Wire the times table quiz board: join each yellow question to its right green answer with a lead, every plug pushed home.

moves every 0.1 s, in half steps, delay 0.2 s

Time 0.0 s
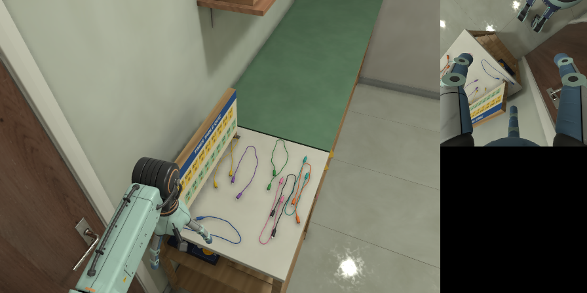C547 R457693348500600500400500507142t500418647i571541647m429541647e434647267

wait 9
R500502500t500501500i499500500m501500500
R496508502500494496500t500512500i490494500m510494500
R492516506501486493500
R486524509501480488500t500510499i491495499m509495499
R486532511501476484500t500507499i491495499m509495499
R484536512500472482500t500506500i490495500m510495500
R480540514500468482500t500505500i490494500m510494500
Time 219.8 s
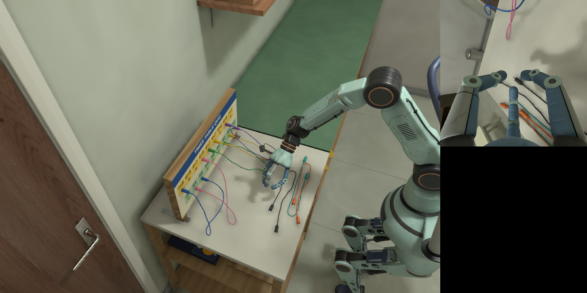C547 R530774447454567441537574556029t500478647i520511647m481511647e613669458

R508542489495486498500
R500532491
R497518495500500500500
R499506498
hold
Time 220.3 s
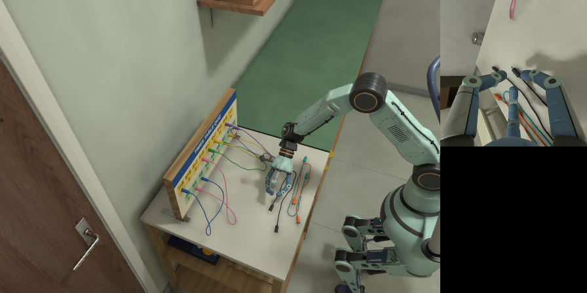C547 R534784444465564432530577557029t500478647i520511647m481511647e605677463

hold
R497506490
R498512481
R495518471
R493522468
R492526470500502500500
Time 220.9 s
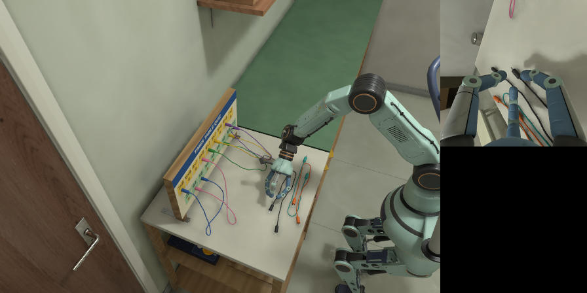C547 R533786442464564432530577557029t500478647i520511647m481511647e604678463

R495528480
R499524489
R499520494
R499516498
R500512500
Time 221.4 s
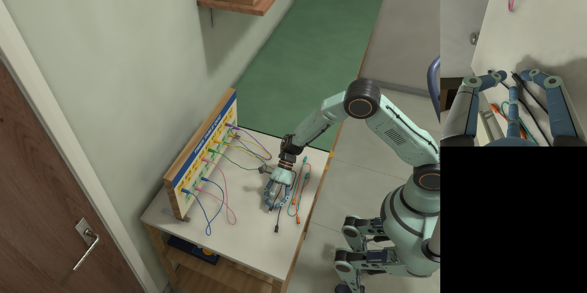C547 R532793436464564432531577556029t500478647i520511647m481511647e600681461

hold
R499506498m500503501
R499506498i500504501m500504501
Ri500505501m500505501
Rt500507500i491498501m509498501
Ri487496496m513495496
Ri488496496m512496496
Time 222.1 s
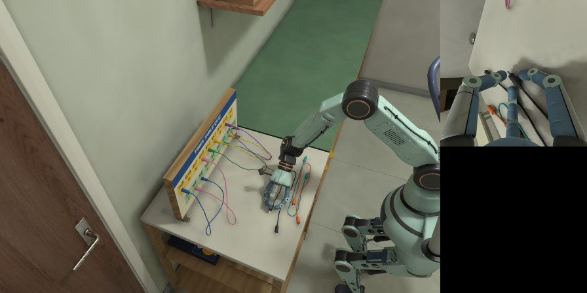C547 R532795436464564433531577556027t500478647i519508646m481508646e599683461

Ri492498497m508498497
Rm508500498
hold
hold
hold
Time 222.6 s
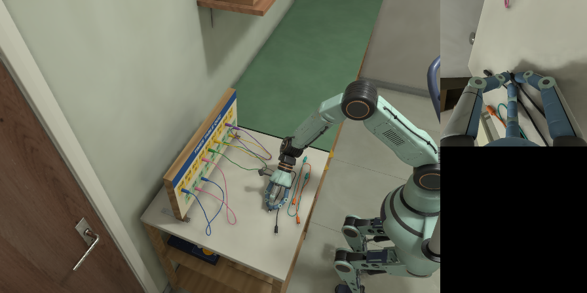C547 R532795436464564433531577556012t500485647i512504645m487504646e599683461

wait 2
Ri483493490m517494490
Ri483494490
hold
Ri485498492m516498492
hold
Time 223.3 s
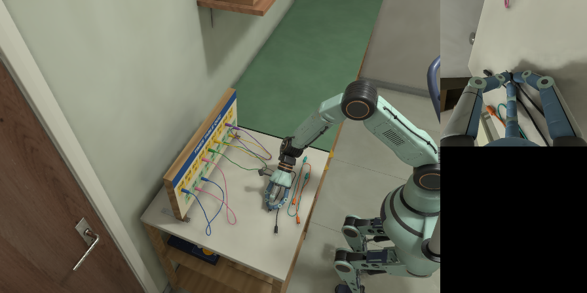C547 R532795436464564433531577556010t500485647i511501644m488501645e599683461

hold
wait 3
R500478500
R498456501503502501500
R496436502506512499500
R493422503508522498500
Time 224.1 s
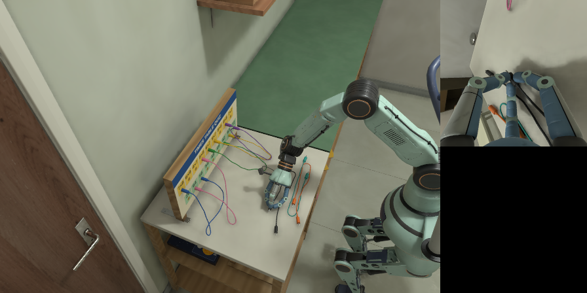C547 R531792436463564433531577556010t500485647i511501644m488501645e600682461

R489418505511528499500
R487416506513532500500
R486418507512536503500
R486420507511536504500
R487418506507536505500
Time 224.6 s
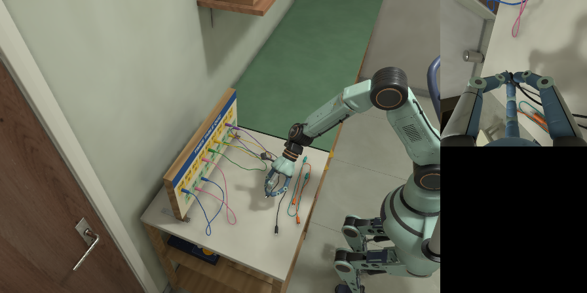C547 R529771438449570450544571555010t500485647i511501644m488501645e615665453

R487418506505538506500
R486420507502538508500
R484424508500536509500
R477434511498536510500
R468450517497536508500
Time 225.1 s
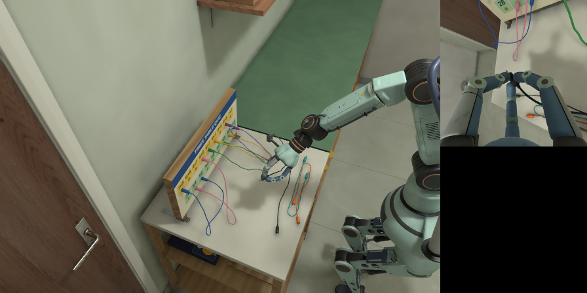C547 R525749440432568474557572539010t500485647i511501644m488501645e633654445

R457470525496538506500
R446484531494538505500
R441496533494538505500
R441502533494538505500
R450518529495536503500
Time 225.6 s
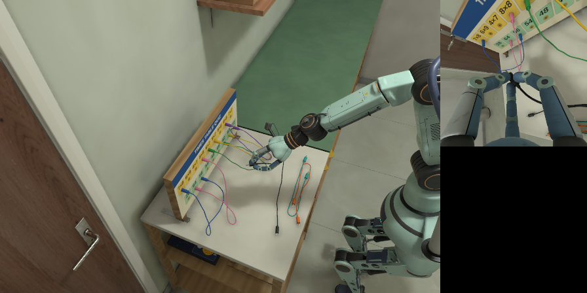C547 R513740447423563497562577515010t500485647i511501644m488501645e635653443

R456534524494534501500
R460548519493536499500
R464560517492538497500
R464568517493536499500
R461574521496534500500
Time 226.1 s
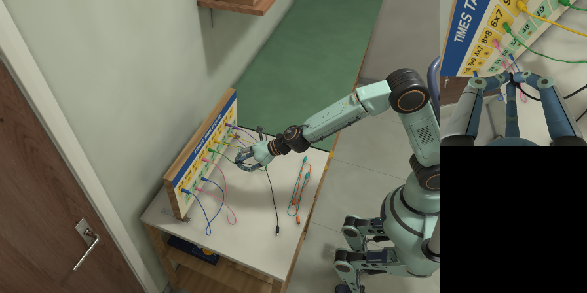C547 R501749455425564519563577488010t500485647i511501644m488501645e621659442

R446572526497524499500
R432570533499512498500
R432562535500504500500
R441550531
R457534521
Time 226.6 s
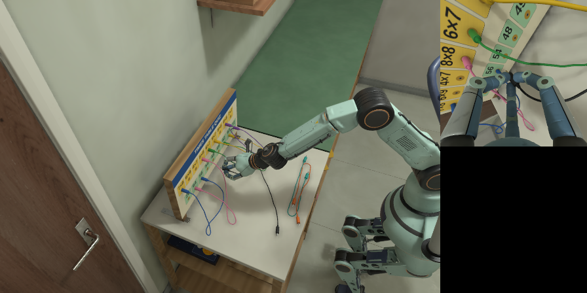C547 R487768462432566533560575472010t500485647i511501644m488501645e601674441

R469522515
R484512508
hold
hold
hold
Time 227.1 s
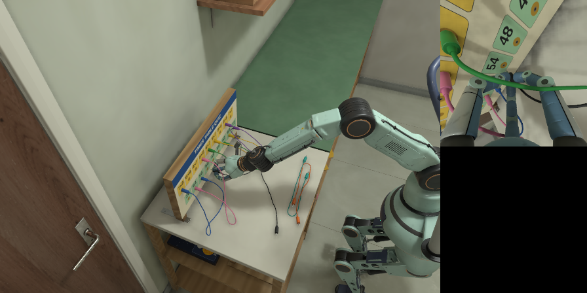C547 R478775466432566533559576472010t500485647i511501644m488501645e592686443

hold
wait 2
R495504504499498498500
R491506509498496496500
R489504510
R490500507
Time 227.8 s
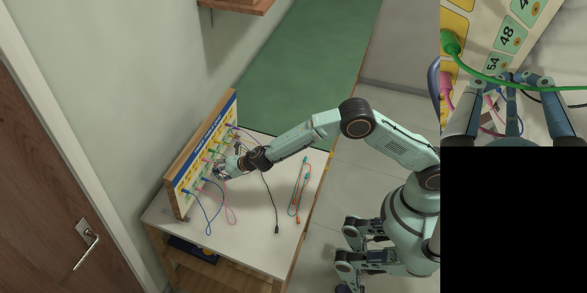C547 R477775467432566532560575472010t500485647i511501644m488501645e592686443

R489500505
R491500504
R489500505
R489500505
R489500505
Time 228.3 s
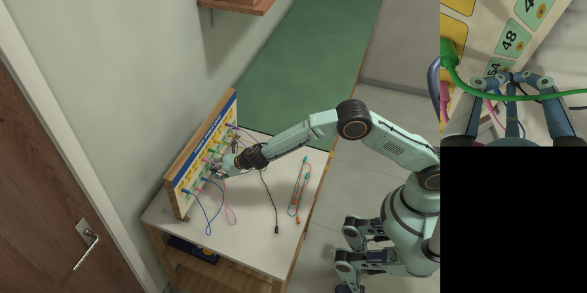C547 R475776469432567531561574472010t500485647i511501644m488501645e590688445

R487498506
R491498504
hold
hold
hold
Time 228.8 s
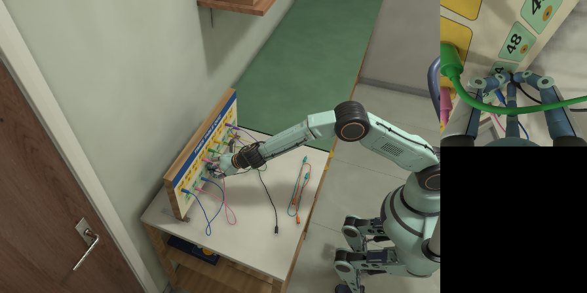C547 R472776470432567531561574472010t500485647i511502644m489502645e589690445

Rt500496500i507504499m493504499
hold
Ri508504499m492504499
Ri508504500m492504500
Rt500498501i503502501m497502501
Rt500497501i500500501m500500501
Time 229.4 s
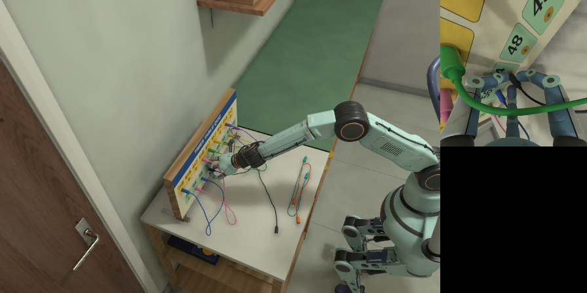C547 R472776470432567531561574472020t500482646i517506643m483506644e589690445

hold
Rt500496501
hold
Rt500496502
Rt500496502
hold
R500500500
R510502493
R517502485501498502500t500496502
R514500489t500499500i499501501m501501501
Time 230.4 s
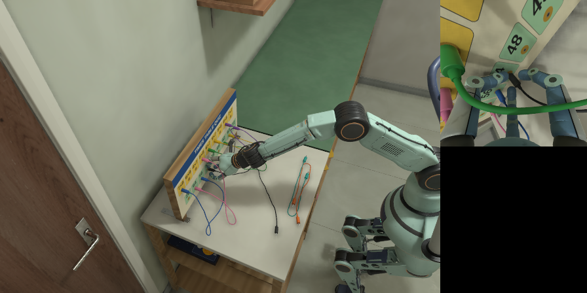C547 R472776470432567531561574472024t500481647i519507644m480507644e589690445

Rt500502499i498502502m502501502
Rt500503499m502502502
Rt500503499i498501501m502501501
Ri492497501m509497501
Ri488495497m513494496
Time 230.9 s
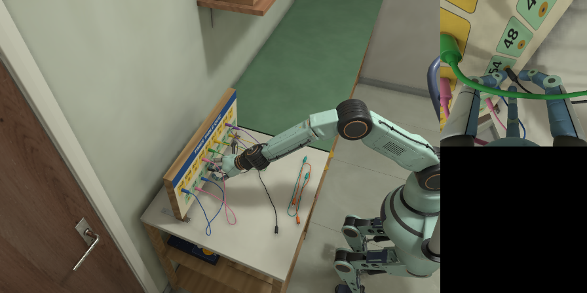C547 R475776468431566531560575473025t500479647i518509646m482508646e591688444

Ri487494496m514493495
Ri486492493m512493494
Ri485492491m514493491
Ri485493490m515493490
hold
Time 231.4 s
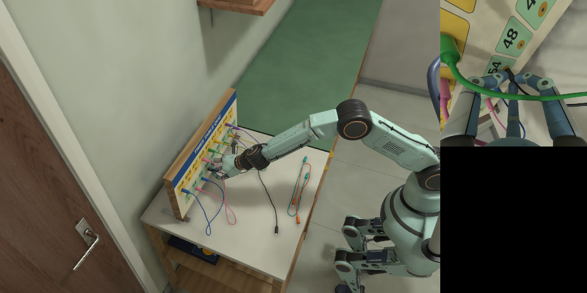C547 R475776468431566531560575473010t500481647i509504645m492503645e591688444

Rm515495491
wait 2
R491496504
R484496508
R477496511
R471498514m514493491
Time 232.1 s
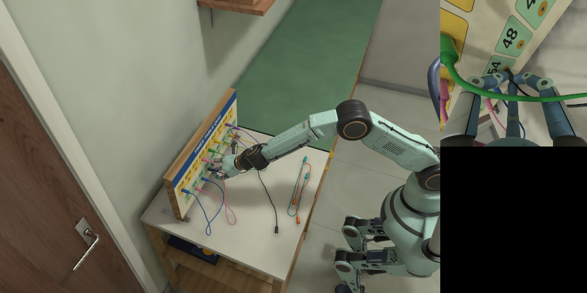C547 R475776468432566530561575473009t500481647i509504644m493503644e590688444

R468498516
R466500517i488491493m511492493
R471498514
hold
Rt500499500
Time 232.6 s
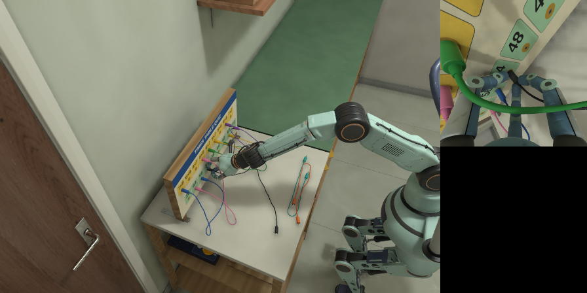C547 R472776469432567530561574473016t500481647i510513645m493511644e589691445

hold
R478500510t500496500i506497501m493499502
R491500504t500495500i512498502m486503503
R505502497t500495501i513497503m484502504
R507504497t500495501i513496502m485501503
R505500497t500496502i504499501m496498501
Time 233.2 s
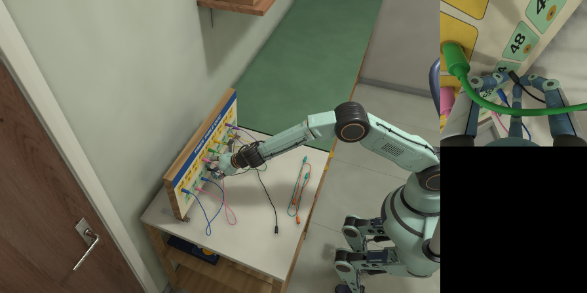C547 R472775469432567530561574473020t500481645i512515645m490513644e589691445

R505500497t500498501i498500500m502497500
R507498497t500501500m504498499
R513490494
R522482490
R537476484i499500500
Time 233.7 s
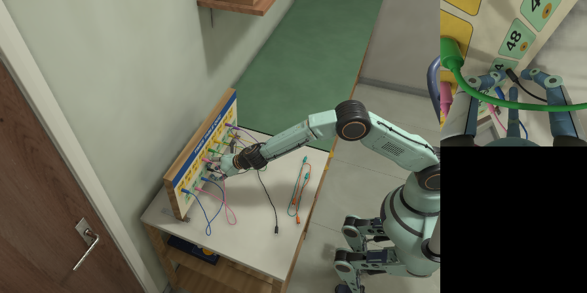C547 R473776468431566531560575473031t500476647i521511647m480511647e590689445

R548470479
R556470473
R561470470
R563472469
R561474470
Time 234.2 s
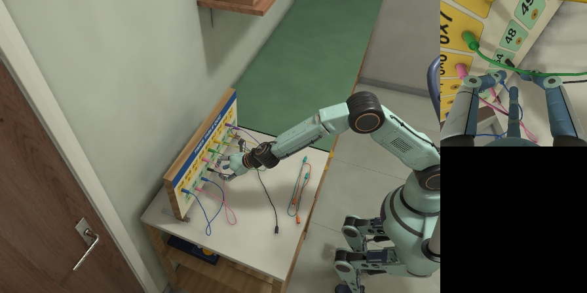C547 R484769464431566531560575473029t500478647i519511647m481511646e598678443

R556476473
R547482477
R534486483
R522490490
R511496495
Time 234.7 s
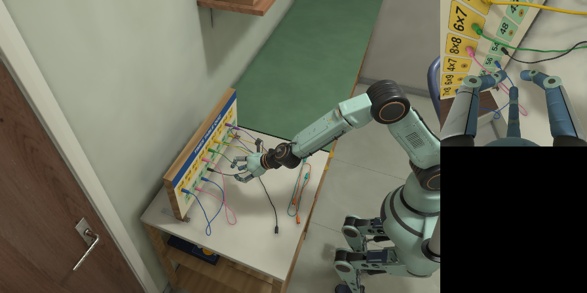C547 R500762456431566531560575473029t500478647i519511647m481511646e610667440

hold
hold
hold
R505496496500494500500
R511488490501486497500
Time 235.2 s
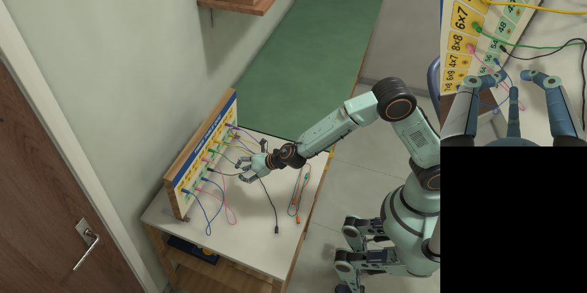C547 R503761455431566531560575473029t500478647i519511647m481511646e613665439

R519482484503476496500
R524478482503470496500
R530474479502466495500
R532474478502462495500
R530474474503460496500
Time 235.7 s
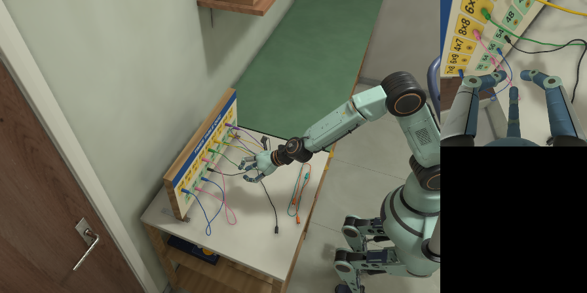C547 R507756451428567518566574487029t500478647i519511647m481511646e618661441

R530476474505462497500
R529482473505462497500
R528488471504462498500
R529496468503462496500
R526498467503462496500
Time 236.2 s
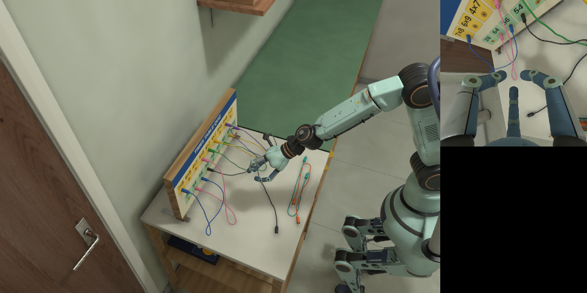C547 R515750443428569495568572515029t500478647i519511647m481511646e629655442

R526500467503460496500
R526502467502460499500
R525508468501460497500
R522514472501462497500
R516524479498462496500
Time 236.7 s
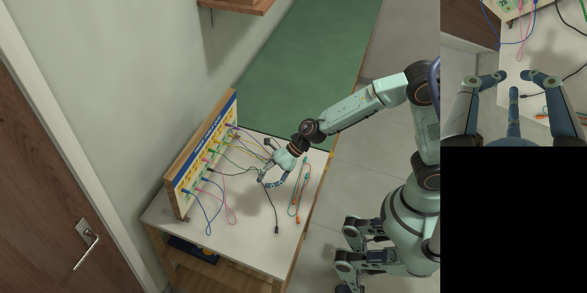C547 R523750433435571472559570541029t500478647i519511647m481511646e632654443

R514534482497462495500
R512542488497462495500
R510546488496462495500
R510546488494462496500
R511546490494462496500
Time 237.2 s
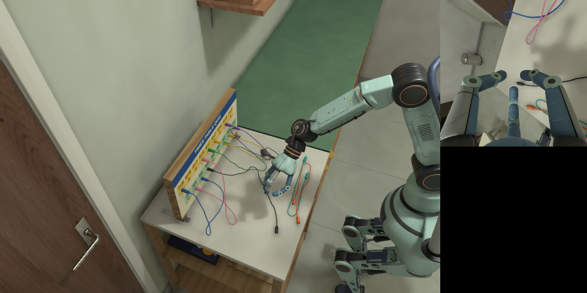C547 R528758427452573451544568558029t500478647i519511647m481511646e625658446

R510544488492462497500
R508544489490462498500
R508544489489462501500
R508546489489464501500
R506552486489470501500
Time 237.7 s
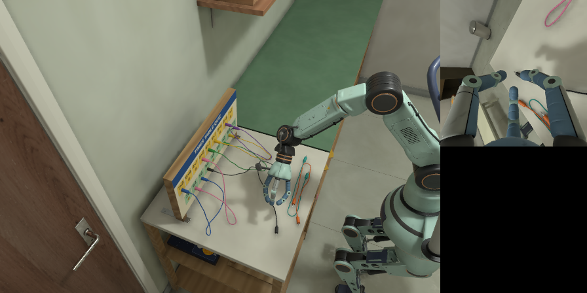C547 R531770424475569432523572566029t500478647i519511647m481511646e611668451

R506554484491478500500
R502546486496488500500
R499534489
R499518494
hold
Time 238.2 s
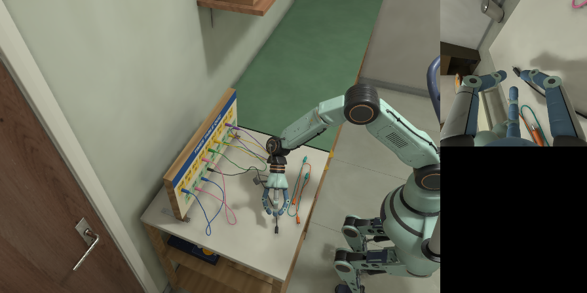C547 R532783420490564424508577564029t500478647i519511647m481511646e598681454

R500500500
hold
R499502498
R502506490
R505510482500502500500
R505516473500504500500
R506522466500504500500
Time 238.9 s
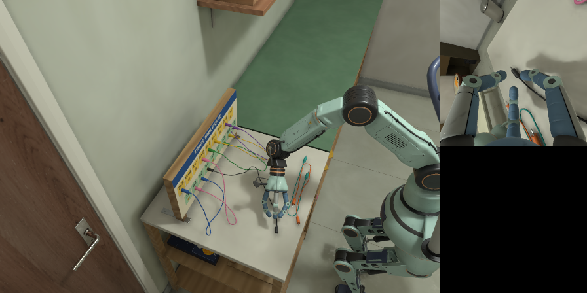C547 R533785419490564424509577564029t500478647i519511647m481511646e597682454

R505528469500504500500
R502528477
R501524488500502500500
R502520495
R501514497
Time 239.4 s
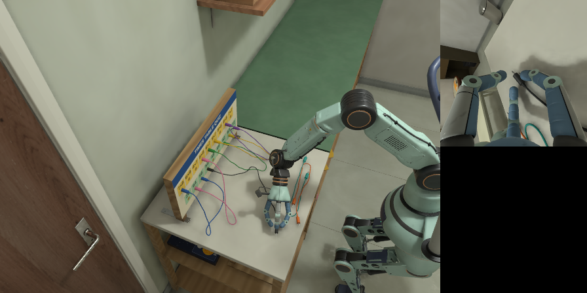C547 R534791411488564424511577563029t500478647i519511647m481511646e595684451

R499512498
hold
Ri500503500
Ri501505501
Rm500505502
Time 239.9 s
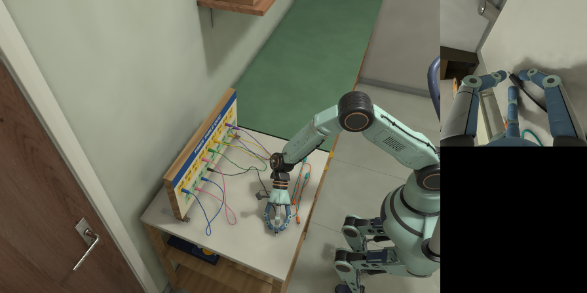C547 R534795411487564424511577563026t500478647i518508646m481508646e594686451

Rt500507500i491498501m509498501
Ri486495495m513495496
Rm511496496
Ri494500498m506500499
Ri495502499m506502499
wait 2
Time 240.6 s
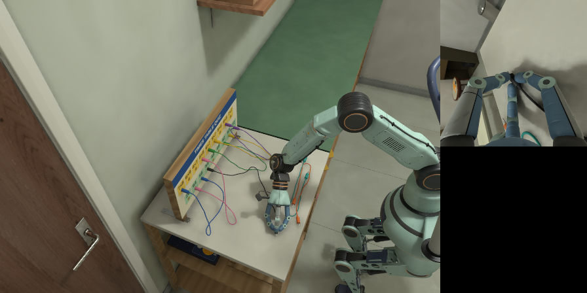C547 R534795410487564424511577563012t500484647i512504645m487504645e593686451

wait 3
Ri484493490m517493490
hold
Rm516494491
Ri485497492m515498493
Ri485498493
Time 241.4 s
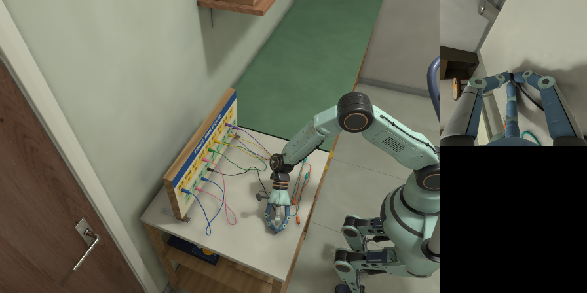C547 R534795410487564424511577563010t500484647i512502644m489501645e593686451

Rt500501500
hold
hold
hold
R498480501
R496458502501504502500
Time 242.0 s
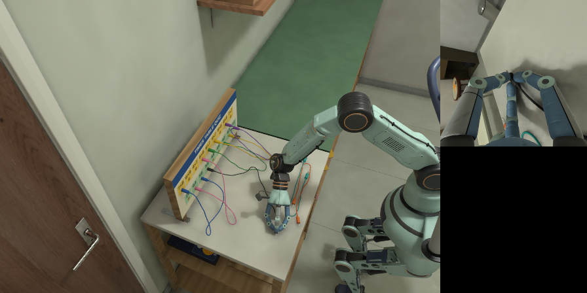C547 R534795410487564424511577563010t500485647i512502644m489501645e593686451

R487452504505514502500
R475454508508524503500
R466462512511530504500
R462470514511534504500
R460472513511536504500
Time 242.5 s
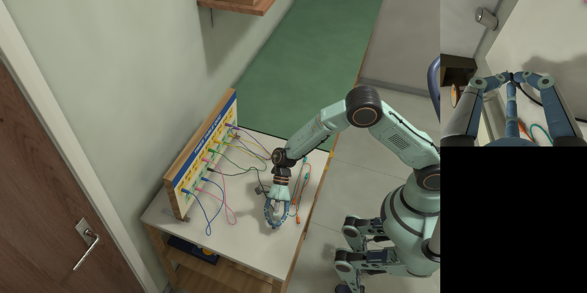C547 R530786411479566428516575564010t500485647i512502644m489501645e599678449

R460472513509538505500
R460472513509538505500
R460472513509536505500
R457470512507536505500
R457470512507538505500
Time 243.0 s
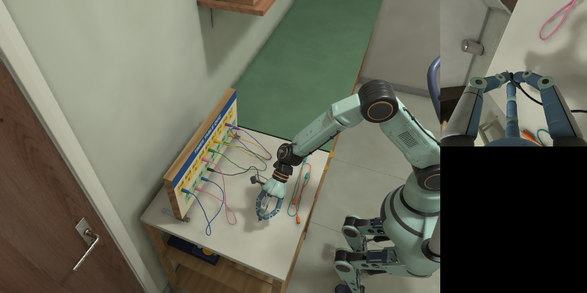C547 R519778415455571446535570562010t500485647i512502644m489501645e606671445

R457470512506538504500
R457470512504538505500
R455470513503538505500
R455472513502538504500
R455470513502538504500
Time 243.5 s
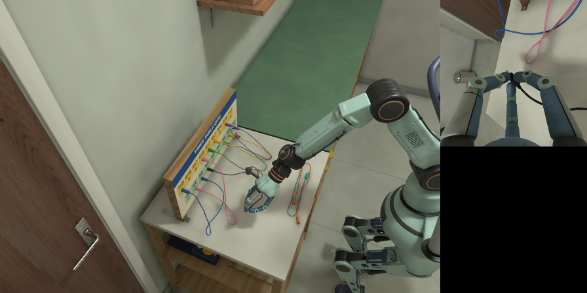C547 R507770419437571469552569551010t500485647i512502644m489501645e610667441

R455470513500538504500
R455470513498538505500
R455470513497538504500
R454470511495538504500
R457472512495538504500
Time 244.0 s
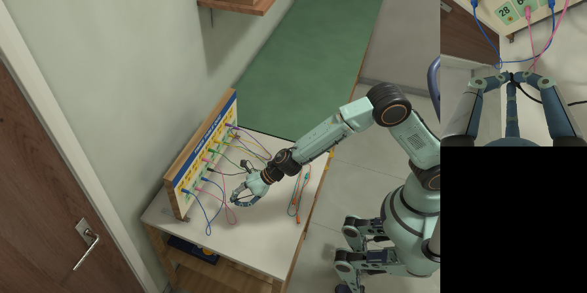C547 R495763424428569493564571529010t500485647i512502644m489501645e609668437

R457470512495538504500
R457472512494538505500
R457472512492536506500
R458474514492536506500
R458474514490536507500
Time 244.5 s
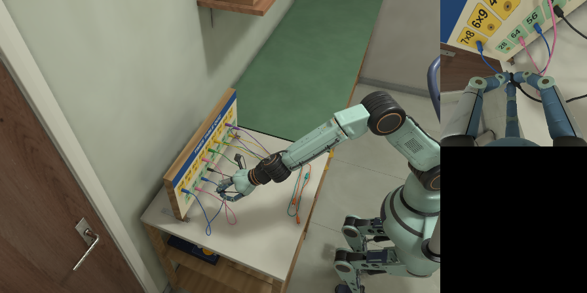C547 R483755428427567515568574501010t500485647i512502644m489501645e604672432

R457478512490534507500
R449492518491526504500
R442506526495516503500
R450514524
R468512516
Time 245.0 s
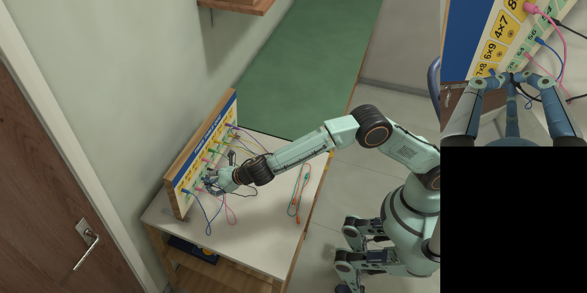C547 R471749432431566531560575474010t500485647i512502644m489501645e595681428

R484504508
R495500503
hold
hold
hold
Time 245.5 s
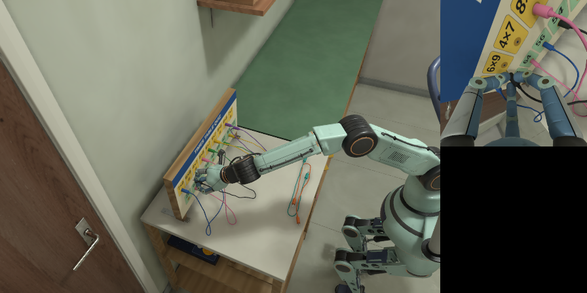C547 R463752436432566533559575472010t500485647i512502644m489501645e589690428

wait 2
R494506505499498498500
R489508510498496496500
R487506511498496496500
R490502507
R491502504
